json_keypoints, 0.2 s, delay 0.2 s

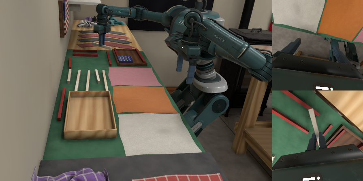R 491 -320 74, 0 0 -100, -68 -73 0, 11. L 219 420 172, 0 0 -100, 0 -100 0, 110. Base. Camera 582 1309 535, -18 -88 -43, -98 17 8
{"right": {"points": [491.1, -320.2, 193.9, 501.4, -308.9, 73.9, 480.5, -331.4, 73.9]}, "left": {"points": [218.6, 420.8, 292.3, 219.1, 355.4, 172.6, 219.1, 485.4, 172.1]}, "base": [0.0, 0.0, 0.000]}

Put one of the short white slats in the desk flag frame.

{"right": {"points": [458.6, -316.1, 194.2, 470.1, -308.6, 74.1, 446.5, -324.0, 74.2]}, "left": {"points": [218.6, 420.8, 292.3, 219.0, 355.3, 172.6, 219.1, 485.3, 172.1]}}
